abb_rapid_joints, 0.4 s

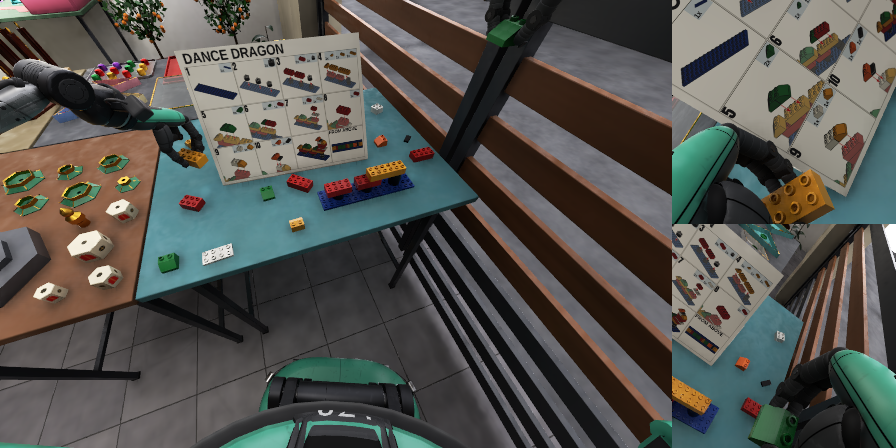R joints 112 55 -66 99 86 -88 25, 544 -201 1132, 0 0 -100, 94 34 0, 26, tips 15 25 124, 23 66 125, 6 66 125, -10 43 56, -22 42 51. L joints 77 76 -66 97 80 -55 6, 576 370 889, 0 0 -100, -96 26 0, 26, tips 15 -24 124, 24 -65 126, 6 -66 125, -10 -40 59, -21 -39 54. Torso joints 190. Base. Head 3 44. Camera 162 4 1224, 57 4 -82, 5 -100 -1
T_ROB_R: MoveAbsJ [112.0,54.7,-65.9,99.3,85.9,-88.0,25.4], vmax, fine, tool0;
T_ROB_R: g_MoveTo 25.8;
T_ROB_R: Set_thumb [15.3,25.3,124.3];
T_ROB_R: Set_index [23.5,65.9,125.4];
T_ROB_R: Set_middle [5.6,66.1,125.1];
T_ROB_R: Set_ring [-10.0,43.3,55.6];
T_ROB_R: Set_little [-21.9,41.6,50.7];
T_ROB_L: MoveAbsJ [77.4,75.5,-65.5,97.2,80.4,-55.2,6.2], vmax, fine, tool0;
T_ROB_L: g_MoveTo 25.7;
T_ROB_L: Set_thumb [14.5,-24.4,124.3];
T_ROB_L: Set_index [23.9,-64.6,125.5];
T_ROB_L: Set_middle [5.6,-65.5,124.8];
T_ROB_L: Set_ring [-9.9,-40.2,59.2];
T_ROB_L: Set_little [-21.3,-39.5,53.7];
Set_torso [190.1];
Set_base [0.0,0.0,0.0];
Set_head [3.0,44.0];

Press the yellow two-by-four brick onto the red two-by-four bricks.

T_ROB_R: g_MoveTo 10.7;
T_ROB_R: Set_thumb [17.7,53.4,115.1];
T_ROB_R: Set_index [21.7,51.2,121.2];
T_ROB_R: Set_middle [5.3,53.2,120.1];
T_ROB_R: Set_ring [-10.1,43.6,55.5];
T_ROB_R: Set_little [-21.1,40.8,51.4];
T_ROB_L: MoveAbsJ [76.5,72.5,-66.0,116.2,60.5,-64.7,41.3], vmax, fine, tool0;
T_ROB_L: g_MoveTo 11.0;
T_ROB_L: Set_thumb [17.8,-54.5,113.5];
T_ROB_L: Set_index [21.4,-47.8,119.7];
T_ROB_L: Set_middle [5.2,-52.0,119.1];
T_ROB_L: Set_ring [-9.9,-41.7,56.4];
T_ROB_L: Set_little [-21.4,-40.7,51.0];
